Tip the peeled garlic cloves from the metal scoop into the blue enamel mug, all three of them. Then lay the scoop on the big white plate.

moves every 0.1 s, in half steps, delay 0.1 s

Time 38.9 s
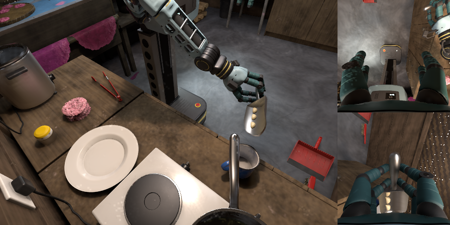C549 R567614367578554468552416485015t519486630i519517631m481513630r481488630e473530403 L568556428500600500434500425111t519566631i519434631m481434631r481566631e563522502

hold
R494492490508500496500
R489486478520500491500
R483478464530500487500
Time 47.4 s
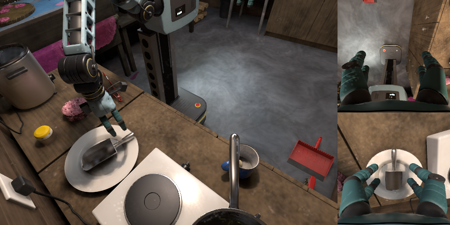C549 R443614346506600504555500417064t519460631i519540631m481539631r481460631e442524413 L567556428500600500434500425111t519566631i519434631m481434631r481566631e563522502

hold
hold
hold
hold
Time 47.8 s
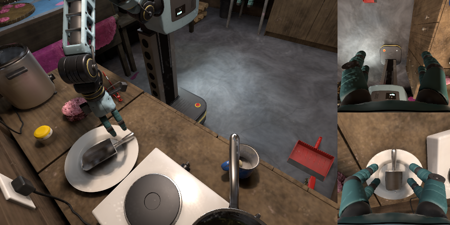C549 R443614346506600504555500417064t519460631i519540631m481539631r481460631e442524413 L567556428500600500434500425111t519566631i519434631m481434631r481566631e563522502

done
